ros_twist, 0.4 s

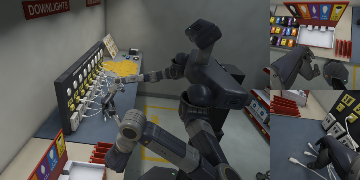R 539 -197 54, -13 12 -99, 68 74 0, 50, tips 15 2 125, 14 91 126, 6 43 74, -10 40 66, -21 39 60. L 355 384 301, -27 -51 -82, -69 -49 53, 11, tips 18 -29 106, 18 -66 107, 6 -44 74, -10 -40 66, -21 -39 60. Base. Camera 312 802 850, 4 -86 -50, -99 -9 8

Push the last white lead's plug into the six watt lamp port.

right_twist: {linear: {x: -0.003, y: 0.003, z: -0.009}, angular: {x: -0.02, y: -0.02, z: 0.06}}
right_gripper: {position: 0.028}
right_thumb: {thumb_x: 0.003, thumb_y: 0.038, thumb_z: -0.045}
right_index: {index_x: 0.004, index_y: -0.042, index_z: -0.047}
right_middle: {middle_x: 0.000, middle_y: 0.000, middle_z: 0.000}
right_ring: {ring_x: 0.000, ring_y: 0.000, ring_z: 0.000}
right_little: {little_x: 0.000, little_y: 0.000, little_z: 0.000}
left_twist: {linear: {x: 0.000, y: 0.000, z: 0.000}, angular: {x: 0.00, y: 0.00, z: 0.00}}
left_gripper: {position: 0.011}
left_thumb: {thumb_x: 0.000, thumb_y: 0.000, thumb_z: 0.000}
left_index: {index_x: 0.000, index_y: 0.000, index_z: 0.000}
left_middle: {middle_x: 0.000, middle_y: 0.000, middle_z: 0.000}
left_ring: {ring_x: 0.000, ring_y: 0.000, ring_z: 0.000}
left_little: {little_x: 0.000, little_y: 0.000, little_z: 0.000}
cmd_vel: {linear: {x: 0.000, y: 0.000}, angular: {z: 0.000}}
